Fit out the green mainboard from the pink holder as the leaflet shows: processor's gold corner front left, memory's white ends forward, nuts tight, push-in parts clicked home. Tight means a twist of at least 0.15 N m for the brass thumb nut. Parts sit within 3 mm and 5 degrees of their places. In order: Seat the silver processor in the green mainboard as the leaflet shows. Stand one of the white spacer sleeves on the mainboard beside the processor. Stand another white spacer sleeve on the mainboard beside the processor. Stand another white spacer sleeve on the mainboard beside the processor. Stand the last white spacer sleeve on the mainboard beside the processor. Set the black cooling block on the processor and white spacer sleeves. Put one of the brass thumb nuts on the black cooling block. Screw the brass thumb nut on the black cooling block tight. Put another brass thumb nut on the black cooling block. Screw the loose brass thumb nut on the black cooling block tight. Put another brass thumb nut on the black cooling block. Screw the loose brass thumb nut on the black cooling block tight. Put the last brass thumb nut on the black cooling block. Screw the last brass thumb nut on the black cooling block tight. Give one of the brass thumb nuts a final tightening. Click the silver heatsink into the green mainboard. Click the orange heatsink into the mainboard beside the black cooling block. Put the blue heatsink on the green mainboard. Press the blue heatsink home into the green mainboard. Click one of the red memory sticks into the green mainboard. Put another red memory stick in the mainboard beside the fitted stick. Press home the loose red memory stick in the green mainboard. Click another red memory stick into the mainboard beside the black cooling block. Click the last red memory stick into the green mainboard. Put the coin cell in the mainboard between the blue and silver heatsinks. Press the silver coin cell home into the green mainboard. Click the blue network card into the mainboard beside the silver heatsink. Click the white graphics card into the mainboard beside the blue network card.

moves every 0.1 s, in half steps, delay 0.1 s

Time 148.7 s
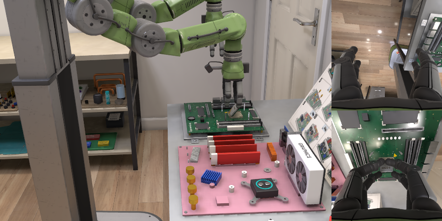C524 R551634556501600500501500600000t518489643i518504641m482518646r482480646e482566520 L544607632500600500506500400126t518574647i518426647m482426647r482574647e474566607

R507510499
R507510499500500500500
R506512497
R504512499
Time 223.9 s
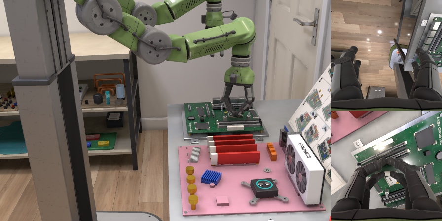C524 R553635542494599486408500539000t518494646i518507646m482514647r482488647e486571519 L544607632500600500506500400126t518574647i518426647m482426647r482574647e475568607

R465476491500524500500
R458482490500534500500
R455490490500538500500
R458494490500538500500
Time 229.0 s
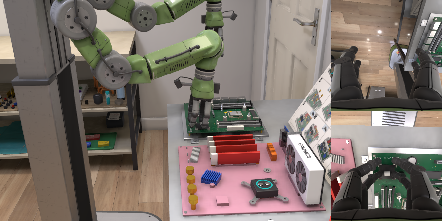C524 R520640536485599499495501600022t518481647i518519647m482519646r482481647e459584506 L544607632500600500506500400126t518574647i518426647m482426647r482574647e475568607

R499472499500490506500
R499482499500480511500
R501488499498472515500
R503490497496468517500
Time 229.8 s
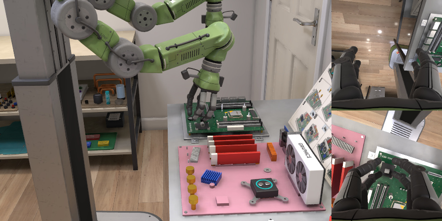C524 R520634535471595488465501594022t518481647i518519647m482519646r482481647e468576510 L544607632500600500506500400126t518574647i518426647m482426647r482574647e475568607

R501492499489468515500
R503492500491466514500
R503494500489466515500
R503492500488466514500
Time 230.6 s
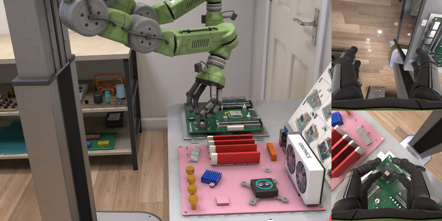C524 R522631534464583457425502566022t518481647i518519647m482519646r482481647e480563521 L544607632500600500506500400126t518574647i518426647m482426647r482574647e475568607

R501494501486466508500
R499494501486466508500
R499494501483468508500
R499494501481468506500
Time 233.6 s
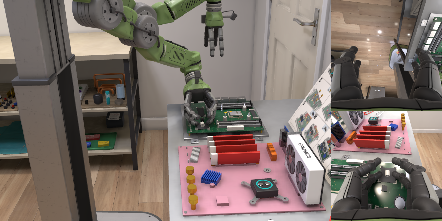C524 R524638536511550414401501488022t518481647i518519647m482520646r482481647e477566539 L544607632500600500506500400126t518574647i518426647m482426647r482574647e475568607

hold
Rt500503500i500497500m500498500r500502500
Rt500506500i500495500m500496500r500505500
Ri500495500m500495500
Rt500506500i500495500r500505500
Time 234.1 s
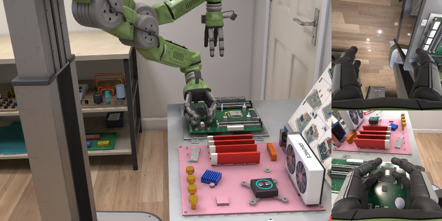C524 R525638536511550414401500488017t518484647i518517647m482520647r482483647e477566539 L544607632500600500506500400126t518574647i518426647m482426647r482574647e475568607

Rt500506500i500495500m500494500r500505500
Rt500506500i500495500m500494500r500505500
Rt500506500i500495500m500493499r500505500
Ri500495500m500492499r500505500
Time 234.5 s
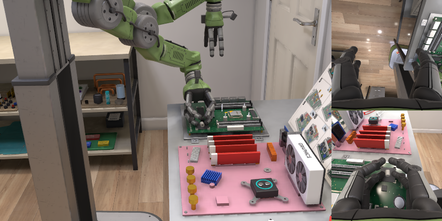C524 R524638536511550414401500488003t518492647i518511647m482519648r482489647e477566539 L544607632500600500506500400126t518574647i518426647m482426647r482574647e475568607

Ri500495500m500492499r500505500
R499504496m500492499r500505500
Rt500504498i500496498m500493497r500503498
Rt500505498i500494497m500491497r500505497
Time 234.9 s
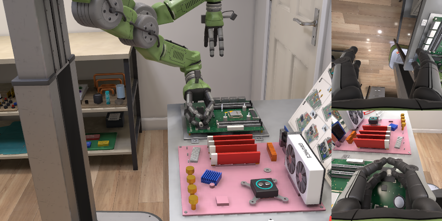C524 R524638536510550414401500488000t518494647i518508648m482518648r482493647e477566539 L544607632500600500506500400126t518574647i518426647m482426647r482574647e475568607

hold
Rm500491497
hold
R499502496
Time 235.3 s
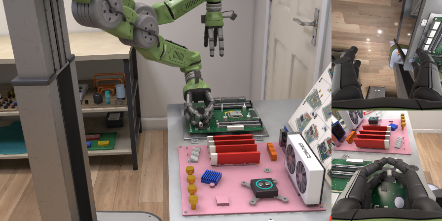C524 R524638536510550414401500488000t518495647i518507647m482519648r482494646e477566539 L544607632500600500506500400126t518574647i518426647m482426647r482574647e475568607

R497494497t500504498i500495497
R497486497
R497480497
R497482497t500503498i500495498
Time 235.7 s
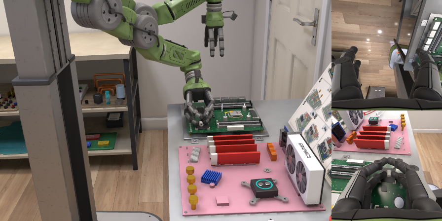C524 R524637536511550414401500488000t518495647i518508647m482517647r482493646e476566538 L544607632500600500506500400126t518574647i518426647m482426647r482574647e475568607

R497488497
hold
hold
hold
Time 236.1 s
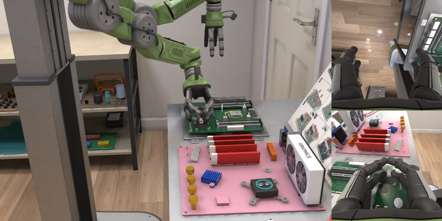C524 R524635536511550414401501488000t518495646i518508647m482517647r482493646e475565537 L544607632500600500506500400126t518574647i518426647m482426647r482574647e475568607

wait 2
Rt500503499
hold
Ri500496498
Rt500502498
R499498499503500500500
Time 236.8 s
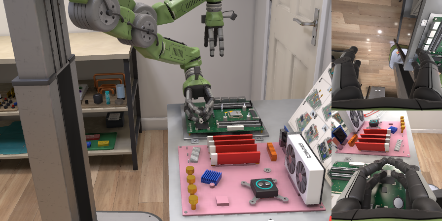C524 R524635536511550414401501488000t518495647i518508646m482517647r482493646e476565538 L544607632500600500506500400126t518574647i518426647m482426647r482574647e475568607

R499496496515502502500
R498494491531502504500
R499494487539502505500
R499494487539504505500
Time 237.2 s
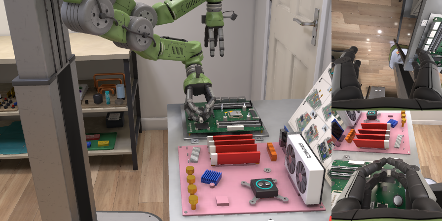C524 R524635535509562422401500489000t518494646i518507646m482517647r482493646e473566532 L544607633500600500506500400126t518574647i518426647m482426647r482574647e475568607

R499494487539504505500
R500494489541504503500
R500496489540504502500
R500498489540504502500
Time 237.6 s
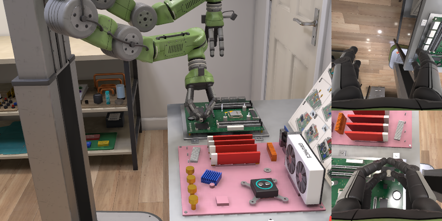C524 R525634534505582444400501492000t518494646i518507646m482517647r482493646e466569519 L544607632500600500506500400126t518574647i518426647m482426647r482574647e475568607

R498498489540504502500
R498498489540504502500
R498500489540504502500
R499502487540504502500
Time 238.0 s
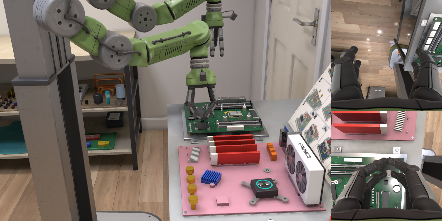C524 R525634533503595469400502495000t518494646i518507646m482517647r482493646e459571510 L544607632500600500506500400126t518574647i518426647m482426647r482574647e475568607

R498502489541504500500
R498502489540504499500
R496506493530504500500
R497508497518504499500
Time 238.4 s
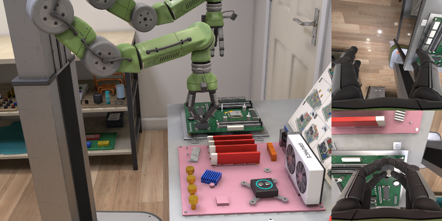C524 R524635531502600499400502499000t518494646i518507646m482517647r482493646e452574503 L544607632500600500506500400126t518574647i518426647m482426647r482574647e475568607

R497506500510502499500
hold
hold
hold
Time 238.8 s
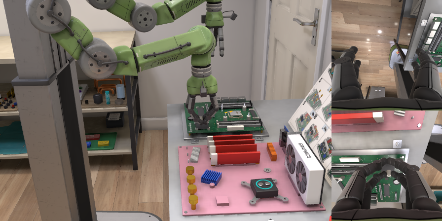C524 R524636532503600503400503500000t518494646i518507646m482517647r482493646e450575502 L544607632500600500506500400126t518574647i518426647m482426647r482574647e475568607

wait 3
R500506497500500503500
R500512497501500504500
R500516497501500504500
R499516499
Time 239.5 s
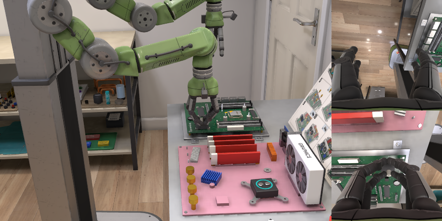C524 R524638531501600503400501500000t518494646i518507646m482517647r482493646e452575503 L544607632500600500506500400126t518574647i518426647m482426647r482574647e475568607

R499514499
R499510499
hold
Rt500502499
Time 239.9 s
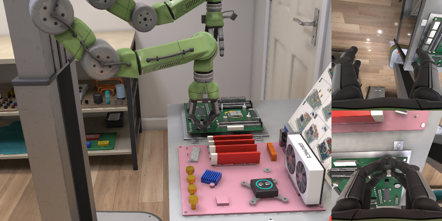C524 R525641531500600503400500500000t518494646i518507646m482517647r482493646e452576503 L544607632500600500506500400126t518574647i518426647m482426647r482574647e475568607

hold
hold
Ri500497499
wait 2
Rt500501499i500498499r500504498
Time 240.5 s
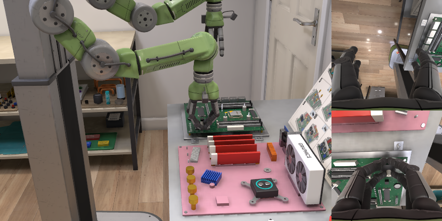C524 R525641531500600503400500500000t518494646i518507646m482517647r482493646e452576503 L544607632500600500506500400126t518574647i518426647m482426647r482574647e475568607

Rt500494500i500505500m500497499r500498499
Rt500487501i500511501m500501500r500491500
Rt500487501i500513501m500502500r500490500
Ri500509501r500491501
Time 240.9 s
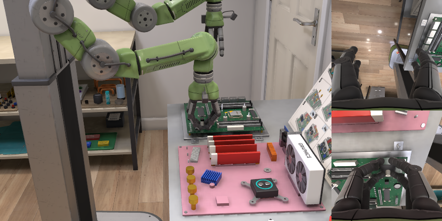C524 R525641531500600503400500500013t518485646i518514647m482516647r482487646e452576503 L544607632500600500506500400126t518574647i518426647m482426647r482574647e475568607

Rt500497500i500504500r500496500
hold
Rt500501500i500499500
hold
Ri500499500
Rt500501500
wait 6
R496498498489500500500
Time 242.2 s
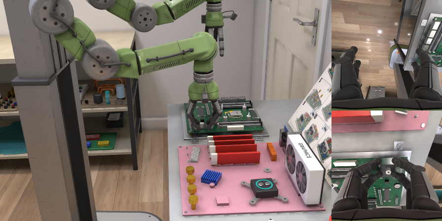C524 R525641531500600503400500500022t518482646i518519647m482518647r482482646e452576503 L544607632500600500506500400126t518574647i518426647m482426647r482574647e475568607

R494496497476500500500e512488510 Le500502500
R494496500472498499500
R494496500475498499500
R494498500483500499500
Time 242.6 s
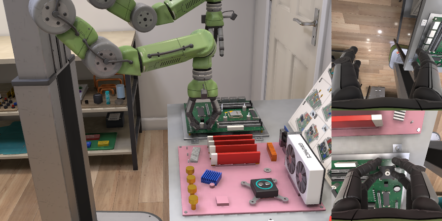C524 R524640530500600490400500500022t518482646i518519647m482518647r482482646e454574504 L544607632500600500506500400126t518574647i518426647m482426647r482574647e475569607

hold
hold
Rt500503500i500496499m500496499r500502500
Rt500505500i500494500m500494500r500504500
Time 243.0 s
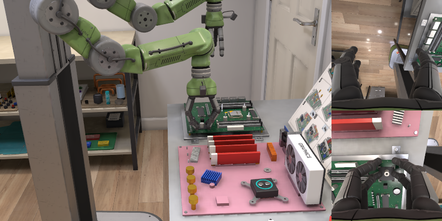C524 R524640530500598483400500500022t518482646i518519647m482518647r482482646e455574505 L544607632500600500506500400126t518574647i518426647m482426647r482574647e475569607

Rt500505500r500504500
Rt500505500i500495500m500495500r500504500
Rt500505500i500494500m500494500r500504500
Rt500505500i500494500m500494500r500505500
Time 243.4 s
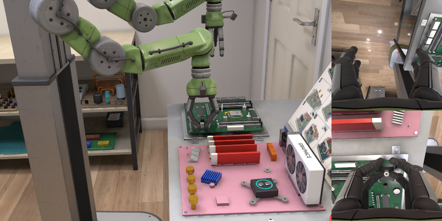C524 R524640530500599483400500500010t518488647i518513647m482513647r482485646e455574505 L544607632500600500506500400126t518574647i518426647m482426647r482574647e475569607

Rt500505500i500494500m500500499r500499500
R499500499t500505500i500494500m500500499r500499500
Rt500501499i500497498m500493497r500506498
Rt500504497i500492495m500487496r500512496
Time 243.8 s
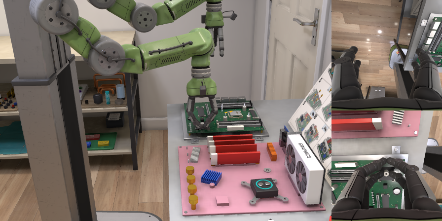C524 R524640530500599483400500499000t518493647i518507647m482512647r482485647e455574505 L544607632500600500506500400126t518574647i518426647m482426647r482574647e475569607

Rt500502498i500496497m500491497r500508497
Rr500507498
hold
hold
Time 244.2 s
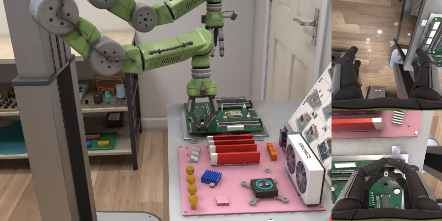C524 R524640530500599483400500500000t518493646i518506646m482510647r482486647e455574505 L544607632500600500506500400126t518574647i518426647m482426647r482574647e475569607

hold
hold
R500484503m500493498
R504466510
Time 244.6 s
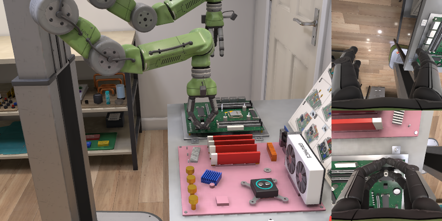C524 R524640530500599483400500500000t518493646i518506646m482510647r482486647e455574505 L544607632500600500506500400126t518574647i518426647m482426647r482574647e475569607

R518456532500504500500
R532458555500508500500
R546464577499514499500
R550474587499516499500
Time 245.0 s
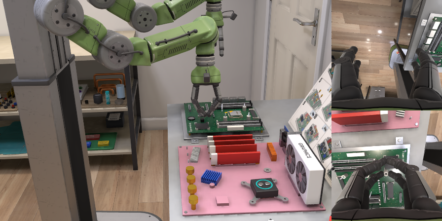C524 R530631541500598482400501505000t518493646i518506646m482510647r482486647e464570512 L544607632500600500506500400126t518574647i518426647m482426647r482574647e475569607

R553480590500516497500
R549484583502514496500
R540494567503510497500
R528506548501508499500
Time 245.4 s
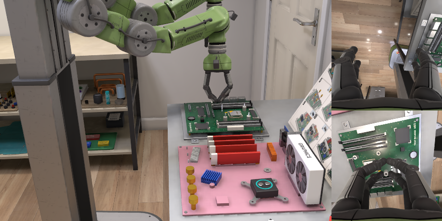C524 R541628558499598482401502515000t518493646i518506646m482510647r482486647e478566524 L544607633500600500506500400126t518574647i518426647m482426647r482574647e475569607

R515518525
R504520507
R499514499
hold
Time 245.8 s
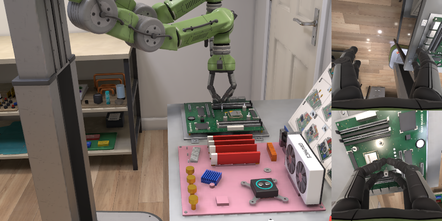C524 R543632561499598482401502517000t518493646i518506646m482510647r482486647e481565527 L544607632500600500506500400126t518574647i518426647m482426647r482574647e475569607

hold
R497500497
hold
hold
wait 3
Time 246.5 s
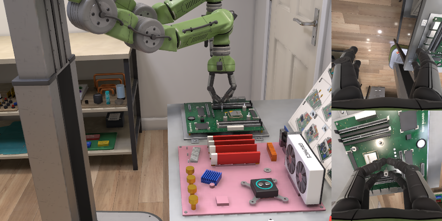C524 R543632561499598482401502517000t518493646i518506646m482510647r482486647e481566527 L544607632500600500506500400126t518574647i518426647m482426647r482574647e475569607

hold
R500506500501500501500
R501516499503500503500
R501524499503500503500
R500530497
R499530499
